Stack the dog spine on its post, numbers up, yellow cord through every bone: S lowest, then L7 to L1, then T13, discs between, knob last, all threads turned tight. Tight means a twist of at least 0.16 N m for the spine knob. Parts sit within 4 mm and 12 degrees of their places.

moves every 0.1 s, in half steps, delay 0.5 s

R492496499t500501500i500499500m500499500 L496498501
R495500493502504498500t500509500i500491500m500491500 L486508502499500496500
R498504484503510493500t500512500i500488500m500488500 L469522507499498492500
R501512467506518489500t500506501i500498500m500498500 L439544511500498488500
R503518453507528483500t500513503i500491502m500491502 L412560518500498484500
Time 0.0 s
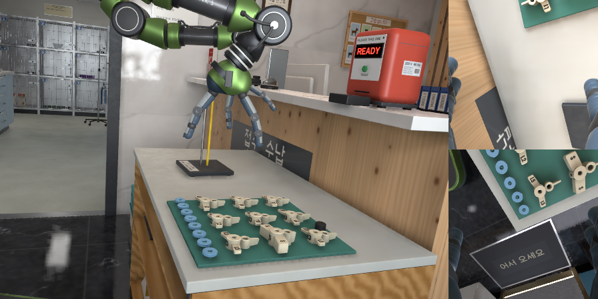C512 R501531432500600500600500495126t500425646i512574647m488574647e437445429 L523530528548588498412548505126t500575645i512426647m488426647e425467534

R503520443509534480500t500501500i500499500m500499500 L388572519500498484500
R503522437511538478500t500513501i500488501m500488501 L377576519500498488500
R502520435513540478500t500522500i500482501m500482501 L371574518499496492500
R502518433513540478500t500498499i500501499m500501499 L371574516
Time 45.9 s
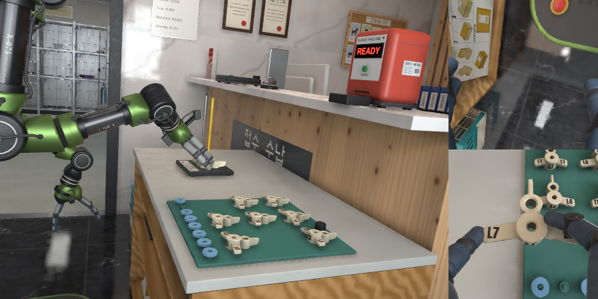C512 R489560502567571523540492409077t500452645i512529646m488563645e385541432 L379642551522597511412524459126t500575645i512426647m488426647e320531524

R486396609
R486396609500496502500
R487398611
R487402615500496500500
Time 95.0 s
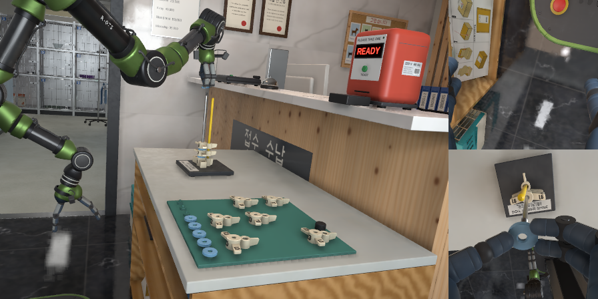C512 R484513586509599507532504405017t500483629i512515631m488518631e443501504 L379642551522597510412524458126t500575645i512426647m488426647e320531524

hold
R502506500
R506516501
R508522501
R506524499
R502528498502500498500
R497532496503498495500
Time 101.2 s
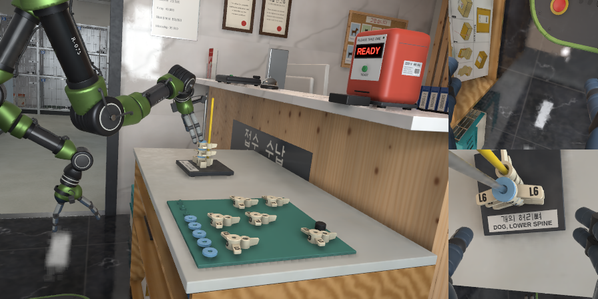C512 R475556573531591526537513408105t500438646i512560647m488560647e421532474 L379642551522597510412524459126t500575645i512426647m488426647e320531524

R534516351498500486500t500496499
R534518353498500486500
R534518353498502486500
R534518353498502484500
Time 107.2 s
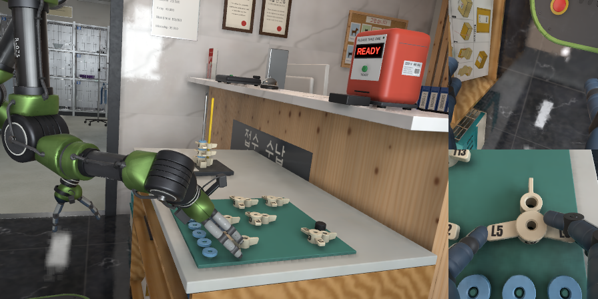C512 R509587430567571522539492408071t500456645i512529645m488558646e401542438 L379642551522597511412524459126t500575645i512426647m488426647e320531524

R500468502
R498438510
R494414525
R488406556500498500500
R481410588
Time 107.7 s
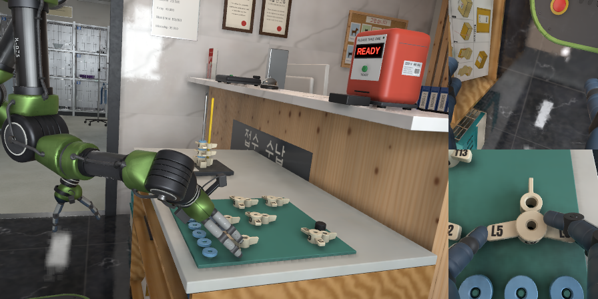C512 R509587431567571522539492408071t500456645i512529645m488558646e401542438 L379642551522597511412524459126t500575645i512426647m488426647e320531524

R477420613
R475424625500498500500
R474428631502496500500
R474428633
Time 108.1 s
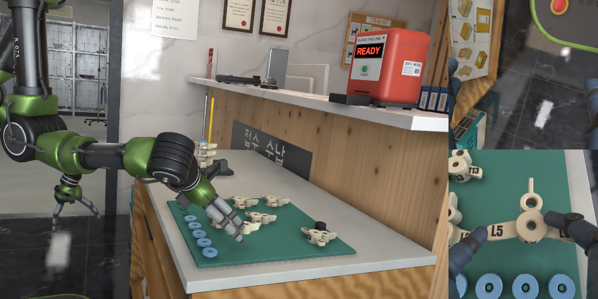C512 R509580432567571522539492408071t500456645i512529645m488558646e400542439 L379642551522597511412524459126t500575645i512426647m488426647e320531524

R474430631
R474430631502496498500
R474432631
R474432633
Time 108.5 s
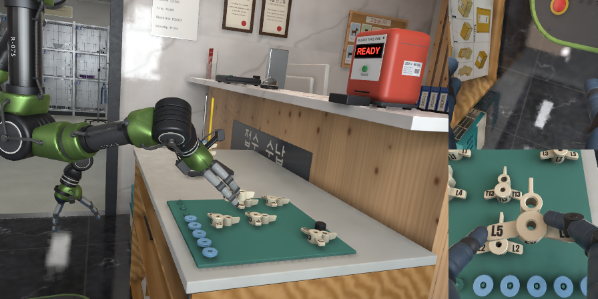C512 R506565450567571522539492408071t500456645i512529645m488558646e394542440 L379642551522597511412524459126t500575645i512426647m488426647e320531524

R474430633502496500500
R474430633
R474430631
R474430631
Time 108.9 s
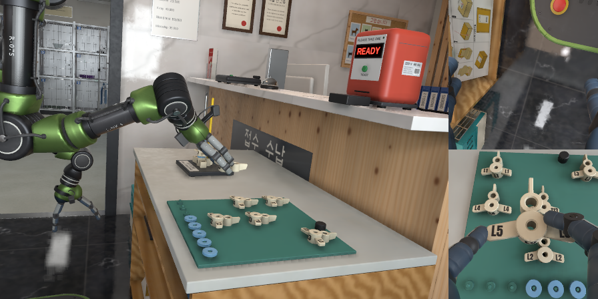C512 R502554471566571523541492409071t500456645i512529645m488558646e391542439 L379642551522597511412524459126t500575645i512426647m488426647e320531524

R474430631502496500500
R474430631
R474430631
R474430631
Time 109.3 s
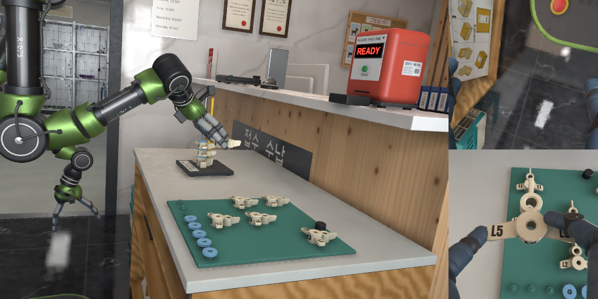C512 R498544490566571524542492409071t500456645i512529645m488558646e395542438 L379642551522597511412524459126t500575645i512426647m488426647e320531524

R474430633500496500500
R472430634
R472434634
R472436634502498500500
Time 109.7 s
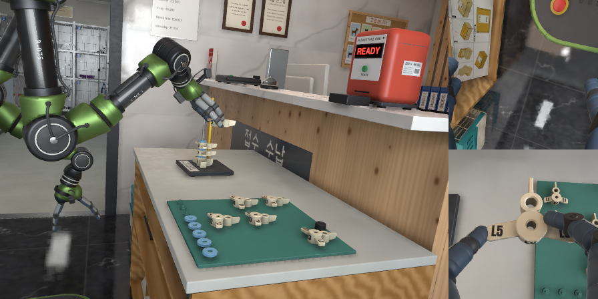C512 R493532514566571525543492410071t500456645i512529645m488558646e405542443 L379642551522597511412524459126t500575645i512426647m488426647e320531524

R470442636502496500500
R470450638
R471460640
R470470636
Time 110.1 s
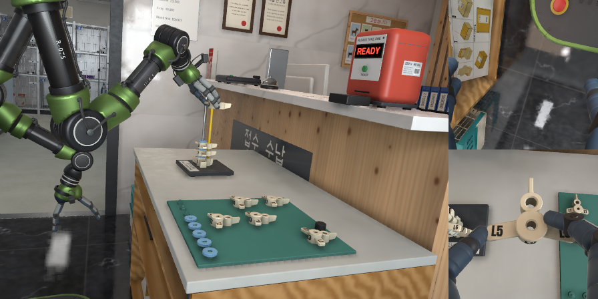C512 R490521535566571526544492411071t500456645i512529645m488558646e416539457 L379642551522597511412524459126t500575645i512426647m488426647e320531524

R473480617
R478488592502498500500
R485494561
R491496536
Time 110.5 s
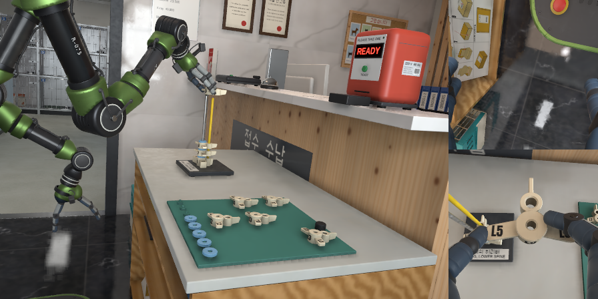C512 R485512557565571527545492411071t500456645i512529645m488558646e423533473 L379642551522597510412524459126t500575645i512426647m488426647e320531524

hold
hold
hold
hold
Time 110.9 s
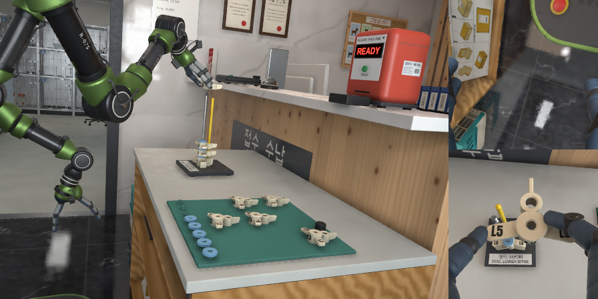C512 R482510575565571527545492411071t500456645i512529645m488558646e424525486 L379642551522597510412524459126t500575645i512426647m488426647e320531524

hold
hold
hold
R497498494
hold
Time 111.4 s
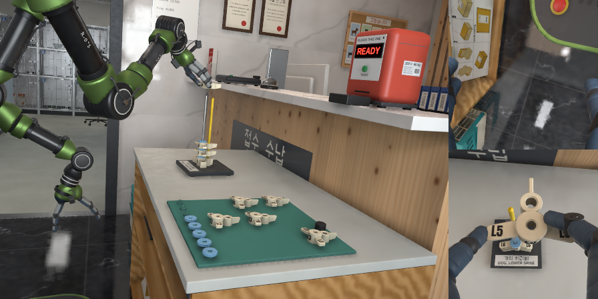C512 R481509580565571528546492411071t500456645i512529645m488558646e424524489 L379642551522597510412524459126t500575645i512426647m488426647e320531524

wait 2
R502500514
R505504532
R505508546
R505514546
R503516532
R500522514
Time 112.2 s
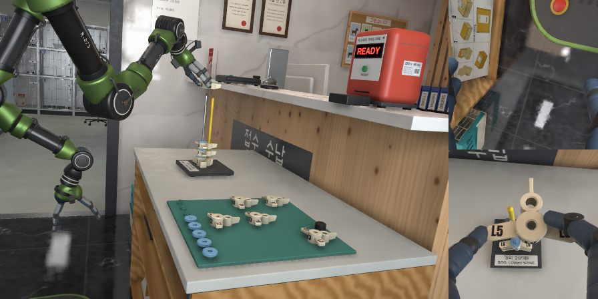C512 R481509579565571528546492412071t500456645i512529645m488558646e423524489 L379642551522597510412524459126t500575645i512426647m488426647e320531524

R498528502
R500536498
R500546498
R500558498
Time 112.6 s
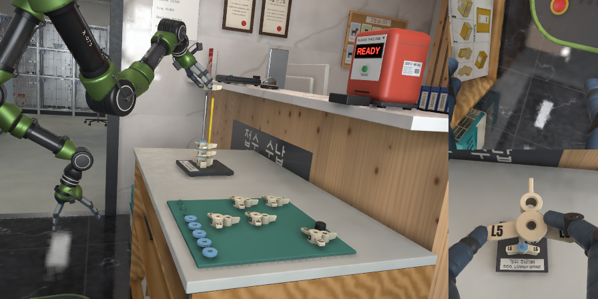C512 R482511585565571528546492411071t500456645i512529645m488558646e424522492 L379642551522597510412524459126t500575645i512426647m488426647e320531524

R499578496
R497598496
R497616496
R497624496t500530493m500453494
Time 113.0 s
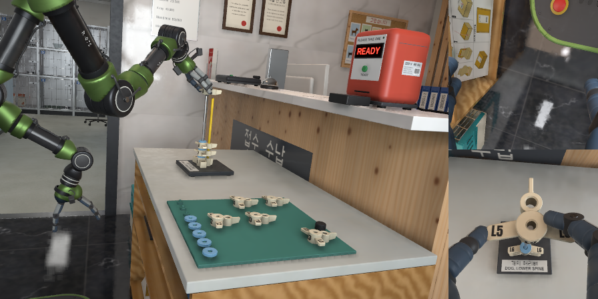C512 R482516588565571528546492412071t500456645i512529645m488558646e423522491 L379642551522597510412524459126t500575645i512426647m488426647e320531524

R497626496
R497624496
R497604496
R499582496
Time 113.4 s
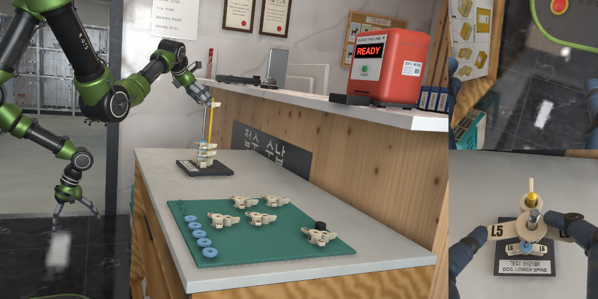C512 R482529588565571528546492411071t500456645i512529645m488558646e422526487 L379642551522597510412524458126t500575645i512426647m488426647e320531524

R497554496
R499534496t500523496i500493498m500469499
R499516496t500508499i500498499m500488501
R501506494t500499500i500501500m500501500
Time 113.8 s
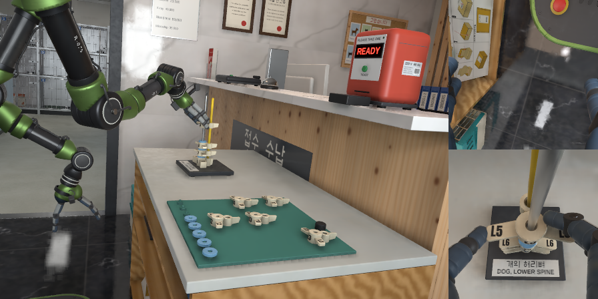C512 R482549588565571528546492411071t500455645i512529645m488558646e419530481 L379642551522597510412524459126t500575645i512426647m488426647e320531524

R501500492t500498500i500502500m500502500
R502498490t500500501i500501500m500501500
R502498490t500499500i500502500m500501500
R504498489t500497500i500506500m500504500
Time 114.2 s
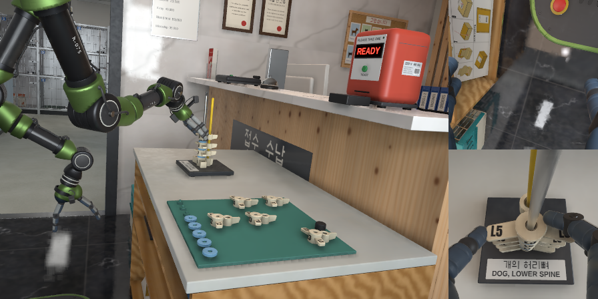C512 R482559588565571528546492412071t500455645i512529645m488558646e418531479 L379642551522597510412524459126t500575645i512426647m488426647e320531524

Rt500491500i500521501m500509500
R503498491t500497501i500518501m500502501
Rt500491501i500521501m500506501
Rt500495501i500513500m500501501
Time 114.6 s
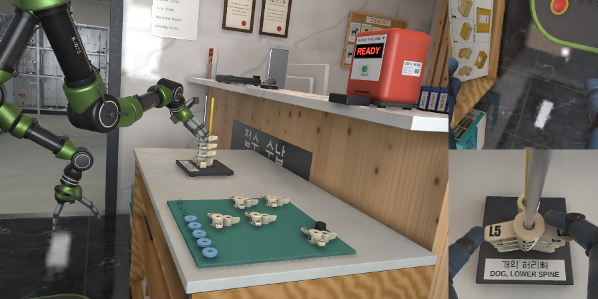C512 R482559587565571528546493412077t500451645i512530645m488560646e418531478 L379642551522597510412524458126t500575645i512426647m488426647e320531524

Rt500497500m500499500
Rm500495500
Rm500493500
Rm500494500
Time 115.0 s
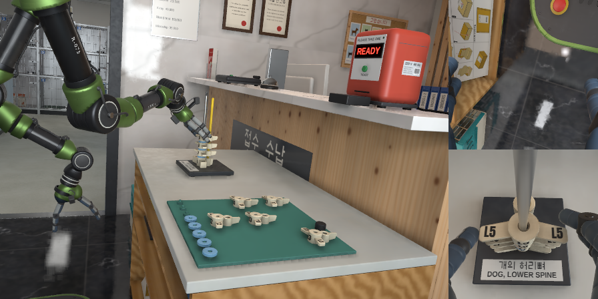C512 R483559586565571528546492412095t500444645i512547647m488566646e418532478 L379642551522597510412524459126t500575645i512426647m488426647e320531524

Rm500495500
hold
hold
hold
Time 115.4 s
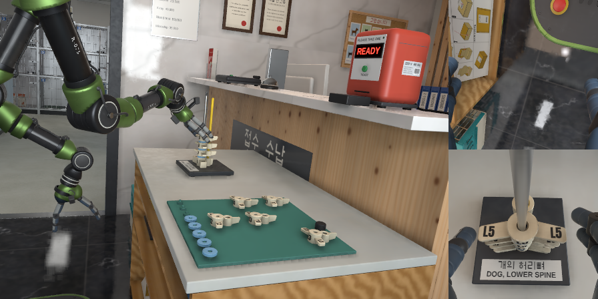C512 R483559586565571528546492412103t500440646i512557647m488565647e418532478 L379642551522597510412524459126t500575645i512426647m488426647e320531524

Rt500498500i500503500m500502500
Rt500492501i500508501m500507501
Rt500490501i500513500m500511500
Rt500489501i500513500m500511501
Rt500491499i500509499m500509499
Rt500494499
hold
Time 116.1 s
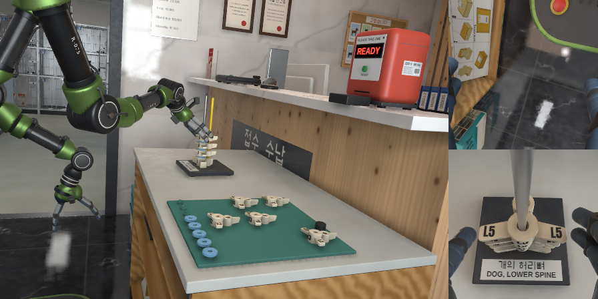C512 R483559586565571528546492412102t500440645i512559647m488559647e418532478 L379642551522597510412524459126t500575645i512426647m488426647e320531524

Rm500501500
R495496497
R476490489
R454484477500502500500t500505500i500495500m500495500
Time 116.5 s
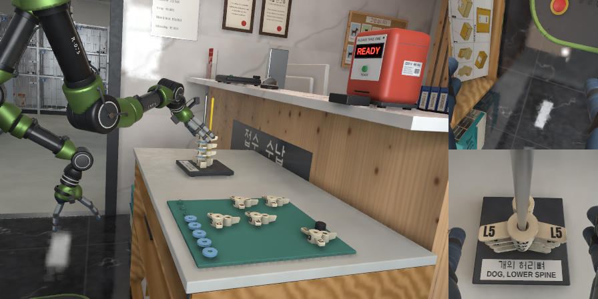C512 R483559586565571528546492412126t500427646i512573647m488572647e418532478 L379642551522597510412524459126t500575645i512426647m488426647e320531524

R432478450501506504500t500512500i500488500m500488500
R423478423503514508500t500512500i500488500
R444490399504526516500t500511500i500489500m500489500
R476502384507536521500t500511500i500489500m500489500
R502514378508542525500t500511500i500488500m500489500
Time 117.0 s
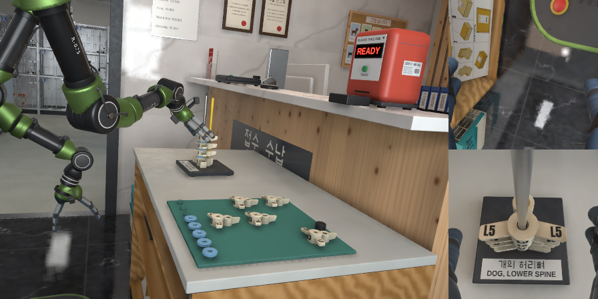C512 R482559585565571528546492412126t500425645i512574646m488574647e417532477 L379642551522597510412524459126t500575645i512426647m488426647e320531524

R514518377508544525500t500511500i500488500m500489500
R518520376508544525500t500511499i500488498m500489499
R518520376508544525500t500511495i500488493m500489495
R517520374508544525500t500512491i500488488m500488491
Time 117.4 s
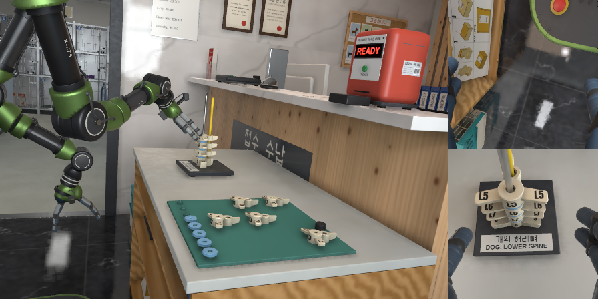C512 R472556575564573525541495409107t500437646i512561647m488562647e411537468 L379642551522597510412524459126t500575645i512426647m488426647e320531524

R517520374508544525500t500514485i500488486m500487485
R517520374508544525500t500512488i500489490m500489488
R518520376508546527500t500511492i500490495m500490492
R518522376508546527500t500505498i500496499m500495498
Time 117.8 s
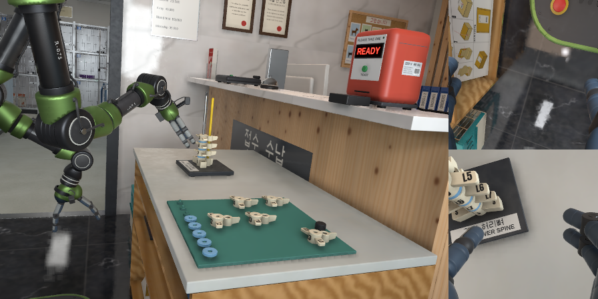C512 R472558558559580516522503402084t500449646i512549647m488550647e408540456 L379642551522597510412524459126t500575645i512426647m488426647e320531524

R517522374508544527500t500506497i500495498m500495498
R517522374508544525500t500504500i500496500m500497500
R519520374506544525500t500506497i500495498m500496498
R518520376506544525500t500511495i500491497m500491497
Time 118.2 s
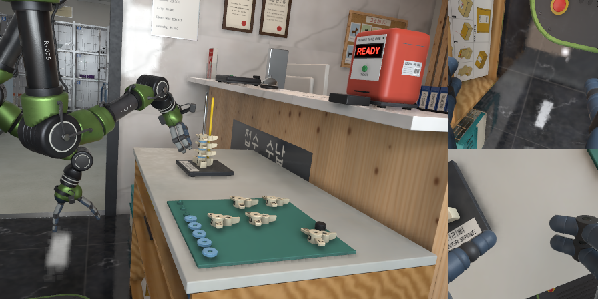C512 R475562536548588506494510401048t500467632i512531632m488532633e404542446 L379642551522597510412524459126t500575645i512426647m488426647e320531524

R519520376506544525500t500502500i500498500m500498500
R518522376508544525500t500506498i500495499m500495499
R519522374508544525500t500495503i500504502m500502502
R519522372508544525500t500496502
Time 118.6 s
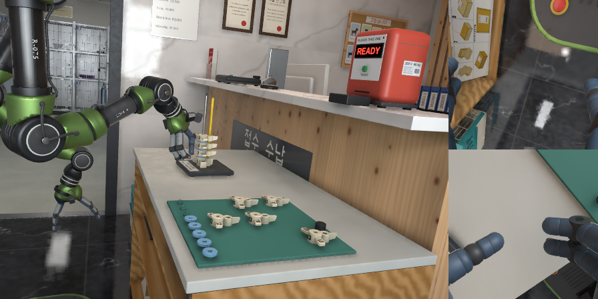C512 R478566516534594500468512406034t500474629i512525630m488526630e398542438 L379642551522597510412524459126t500575645i512426647m488426647e320531524

R519524370506544525500
R518528366506538523500
R518534366505530517500
R517534384502520512500
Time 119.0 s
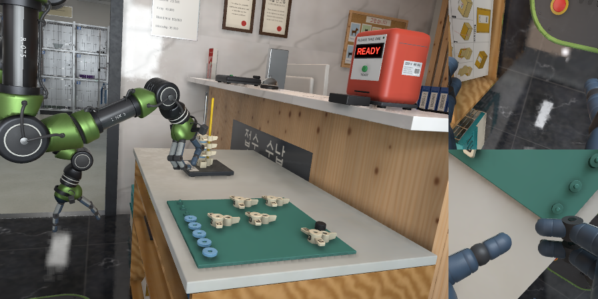C512 R481569496520598498445509417023t500480627i512519629m488521629e393542435 L379642551522597510412524459126t500575645i512426647m488426647e320531524

R512530409501512506500
R507520440
R504514461
hold
